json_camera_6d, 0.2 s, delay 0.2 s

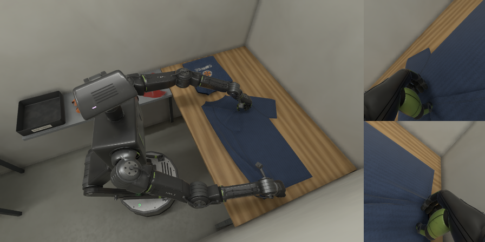R 455 356 978, -2 54 84, 98 -15 12, 30, tips 15 24 124, 21 69 125, 4 69 125, -12 70 122, -28 71 109. L 397 -78 1232, -1 53 85, -99 13 -9, 30, tips 15 -24 124, 21 -69 125, 4 -69 125, -12 -70 122, -28 -72 110. Base. Camera 1042, -1 -53 -84
{"right": {"position": [0.455, 0.356, 0.978], "rotation": [-0.191, -0.830, 0.523, 0.981, -0.150, 0.121], "gripper": 0.030, "thumb": [0.015, 0.024, 0.124], "index": [0.021, 0.069, 0.125], "middle": [0.004, 0.069, 0.125], "ring": [-0.012, 0.070, 0.122], "little": [-0.028, 0.071, 0.109]}, "left": {"position": [0.397, -0.078, 1.232], "rotation": [0.161, 0.838, -0.521, -0.987, 0.133, -0.091], "gripper": 0.030, "thumb": [0.015, -0.024, 0.124], "index": [0.021, -0.069, 0.125], "middle": [0.004, -0.069, 0.125], "ring": [-0.012, -0.070, 0.122], "little": [-0.028, -0.072, 0.110]}, "base": [0.000, 0.000, 0.000]}

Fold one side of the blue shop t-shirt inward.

{"right": {"position": [0.437, 0.362, 0.976], "rotation": [-0.190, -0.832, 0.522, 0.982, -0.152, 0.116], "gripper": 0.030, "thumb": [0.015, 0.024, 0.124], "index": [0.021, 0.070, 0.126], "middle": [0.004, 0.069, 0.126], "ring": [-0.012, 0.070, 0.121], "little": [-0.027, 0.071, 0.110]}, "left": {"position": [0.402, -0.082, 1.221], "rotation": [0.162, 0.838, -0.521, -0.987, 0.137, -0.085], "gripper": 0.030, "thumb": [0.015, -0.024, 0.124], "index": [0.021, -0.069, 0.125], "middle": [0.004, -0.069, 0.125], "ring": [-0.012, -0.070, 0.122], "little": [-0.028, -0.072, 0.109]}, "base": [0.000, 0.000, 0.000]}
